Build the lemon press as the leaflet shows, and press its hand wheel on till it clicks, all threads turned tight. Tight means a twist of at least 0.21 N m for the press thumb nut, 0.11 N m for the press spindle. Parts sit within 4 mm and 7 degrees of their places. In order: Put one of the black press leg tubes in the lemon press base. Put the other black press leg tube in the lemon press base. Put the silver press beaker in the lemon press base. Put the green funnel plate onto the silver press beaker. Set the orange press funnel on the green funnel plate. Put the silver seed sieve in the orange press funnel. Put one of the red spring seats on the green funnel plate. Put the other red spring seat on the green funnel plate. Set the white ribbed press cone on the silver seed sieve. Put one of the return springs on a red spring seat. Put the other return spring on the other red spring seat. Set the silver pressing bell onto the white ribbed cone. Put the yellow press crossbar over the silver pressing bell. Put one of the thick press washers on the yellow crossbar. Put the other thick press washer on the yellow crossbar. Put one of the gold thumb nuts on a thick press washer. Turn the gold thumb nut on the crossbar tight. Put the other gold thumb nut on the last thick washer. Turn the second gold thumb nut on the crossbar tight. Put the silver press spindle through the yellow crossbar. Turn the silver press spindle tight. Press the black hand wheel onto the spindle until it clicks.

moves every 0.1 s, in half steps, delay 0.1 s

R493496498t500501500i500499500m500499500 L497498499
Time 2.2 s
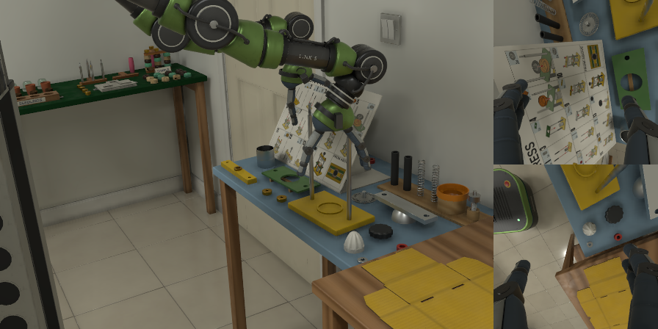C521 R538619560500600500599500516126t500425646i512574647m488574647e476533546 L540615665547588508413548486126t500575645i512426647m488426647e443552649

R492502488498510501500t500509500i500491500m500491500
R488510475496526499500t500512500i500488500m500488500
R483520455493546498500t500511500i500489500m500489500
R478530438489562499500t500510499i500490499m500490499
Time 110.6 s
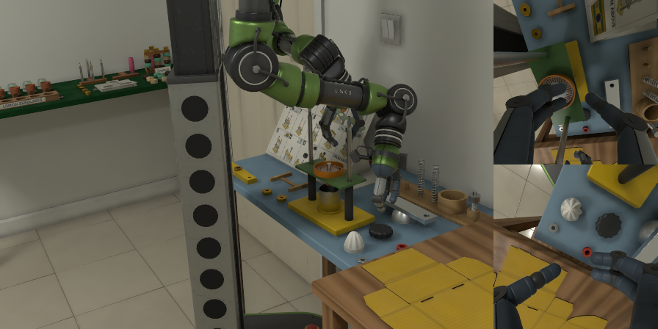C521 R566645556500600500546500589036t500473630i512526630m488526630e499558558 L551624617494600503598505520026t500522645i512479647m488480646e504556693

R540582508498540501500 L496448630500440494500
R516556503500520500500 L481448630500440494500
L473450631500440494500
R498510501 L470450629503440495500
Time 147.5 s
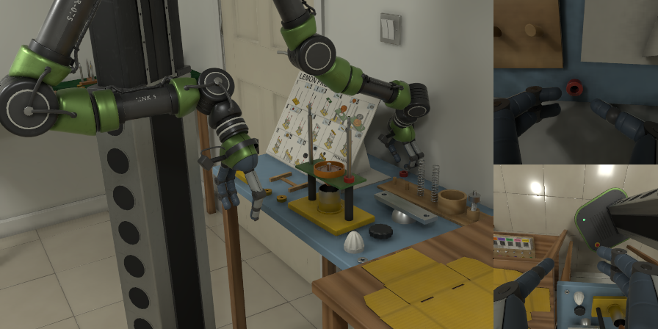C521 R487622521500600500440500580060t500461645i512537646m488538647e397558502 L606667668511599506457500590036t500527629i512474631m488474630e534570630

hold
L498518501
L497534499498498501500
L497544499
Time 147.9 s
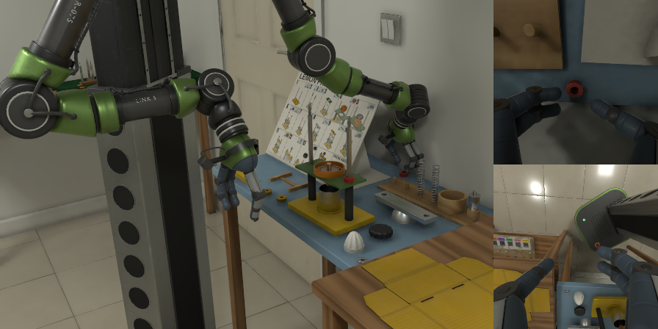C521 R487622521500600500440500580060t500461645i512537646m488538647e397558502 L606668668511599506457500590036t500527629i512474631m488474630e534570630

L499540498
L500526500
hold
hold
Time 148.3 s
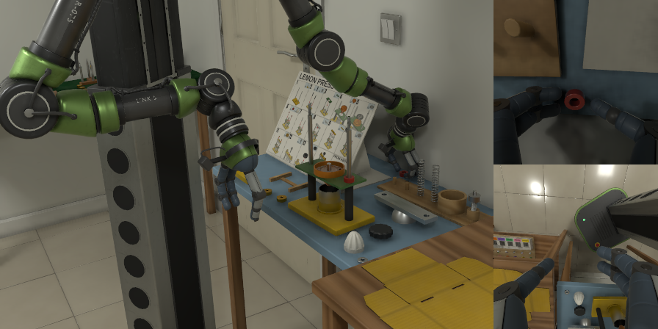C521 R487622521500600500440500580060t500461645i512537646m488538647e397558502 L606674668511599505456500590036t500527629i512474631m488474630e540568632

hold
hold
Lt500496500i500505500m500504500
Lt500488500i500512500m500512500
Lt500488500i500512500
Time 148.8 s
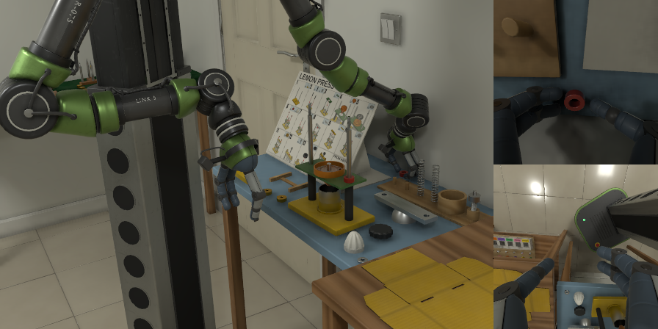C521 R487622521500600500440500580060t500461645i512537646m488538647e397558502 L606674668511599505456500590035t500526629i512475631m488475630e541567632

Lt500496500i500501499m500502500
Lt500499498i500502498m500500499
Lt500497496i500504497m500501498
L497498499t500496497
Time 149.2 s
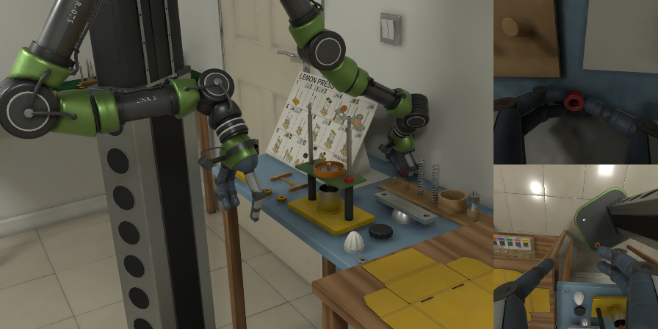C521 R487622521500600500440500580060t500461645i512537646m488538647e397558502 L606674668511599505456500590020t500519630i512481631m488482630e541567632

L498490501m500503499
L497480499
L498464501
L498450501
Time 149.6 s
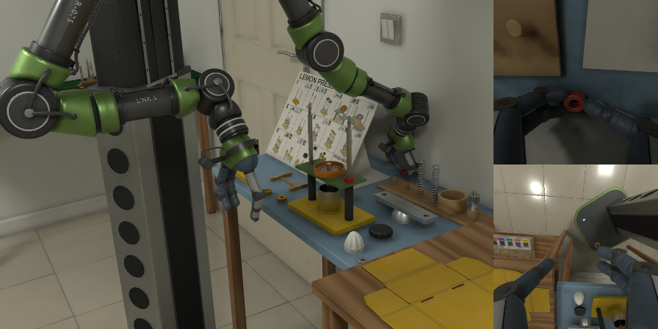C521 R487622521500600500440500580060t500461645i512537646m488538647e397558502 L606673668511599505456500590018t500518628i512482630m488483629e539568631

L497440499
L497442499
L497458499
hold
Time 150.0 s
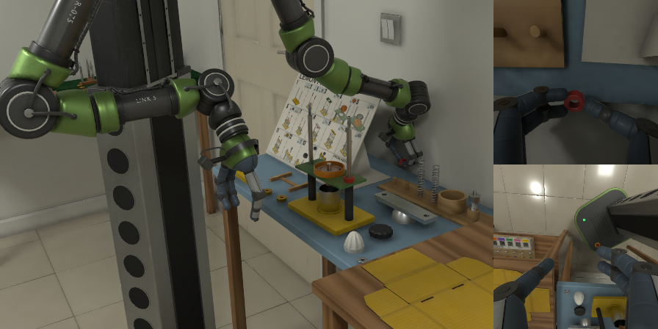C521 R487622521500600500440500580060t500461645i512537646m488538647e397558502 L606665668511599505456500590018t500518628i512482630m488484629e533571630

hold
hold
hold
hold
hold
